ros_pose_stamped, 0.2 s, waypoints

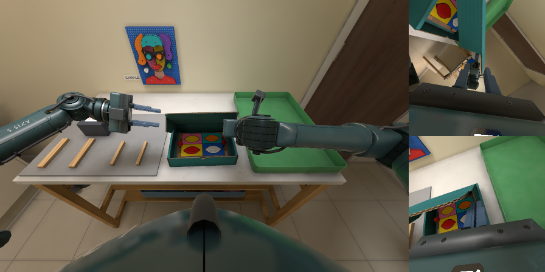R 474 -110 169, 78 -1 -63, -4 -100 -4, 2. L 462 150 218, 9 -96 -26, 56 -17 81, 32. Base. Head 0 46. Camera 110 0 498, 70 0 -72, 0 -100 0
right_pose: {position: {x: 0.4743, y: -0.1097, z: 0.1689}, orientation: {x: -0.902, y: 0.028, z: -0.431, w: 0.007}}
right_gripper: {position: 0.0020}
left_pose: {position: {x: 0.4620, y: 0.1496, z: 0.2179}, orientation: {x: 0.751, y: 0.257, z: -0.143, w: 0.591}}
left_gripper: {position: 0.0321}
base: {forward: 0.0000, left: 0.0000, turn_left: 0.000}
head: {pan: -0.001, tilt: 0.799}

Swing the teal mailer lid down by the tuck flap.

right_pose: {position: {x: 0.4747, y: -0.1097, z: 0.1686}, orientation: {x: -0.902, y: 0.029, z: -0.432, w: 0.007}}
right_gripper: {position: 0.0000}
left_pose: {position: {x: 0.4593, y: 0.1385, z: 0.2204}, orientation: {x: 0.676, y: 0.277, z: -0.225, w: 0.644}}
base: {forward: 0.0000, left: 0.0001, turn_left: 0.000}
